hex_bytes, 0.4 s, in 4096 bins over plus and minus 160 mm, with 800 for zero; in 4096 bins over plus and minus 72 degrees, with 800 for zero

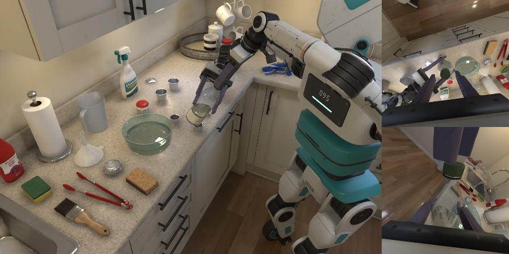R 50 627 945, -39 57 -72, -88 -46 12, 74. L 113 497 922, -41 87 28, -59 -1 -81, 64. Camera 807, 0 61 79, 100 1 0

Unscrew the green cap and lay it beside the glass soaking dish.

8008008008008008008098028008EB8008008009C2
